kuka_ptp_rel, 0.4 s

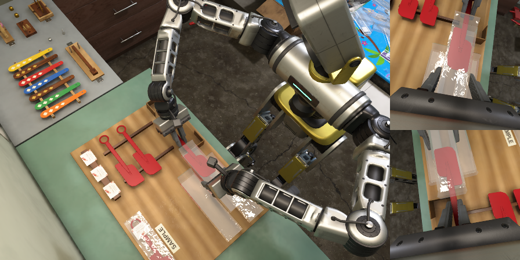R joints 108 53 -122 103 -56 53 -60, 437 -164 86, -2 50 -87, 100 4 0, 13. L joints 98 32 -108 103 -74 48 -24, 430 5 89, 2 -50 -87, -100 -4 0, 62. Torso joints 353. Base. Camera 713 214 1065, -31 -35 -88, -80 60 4

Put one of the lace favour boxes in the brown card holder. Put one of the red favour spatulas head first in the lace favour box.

R: PTP_REL {A1 -0.31, A2 -1.22, A3 0.21, A4 0.21, A5 -0.36, A6 -0.87, A7 1.31}
R: GRIP(9.5)
L: GRIP(57.8)
